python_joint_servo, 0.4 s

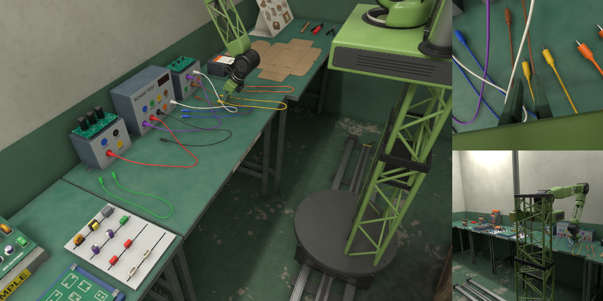R joints 5 80 130 -2 -60 -3, 675 -43 27, 50 -1 -87, -1 -100 0, 18. Torso joints 979. Base. Camera 40 1041 790, 39 -65 -65, -88 -47 -5
arm.servo_j([0.083, 1.389, 2.278, -0.039, -1.043, -0.047])
arm.gripper.move(0.018)
torso.move(0.979)
base.move(0.000, 0.000, 0.000)

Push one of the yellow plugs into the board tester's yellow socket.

arm.servo_j([0.080, 1.403, 2.206, -0.038, -0.985, -0.042])
arm.gripper.move(0.013)
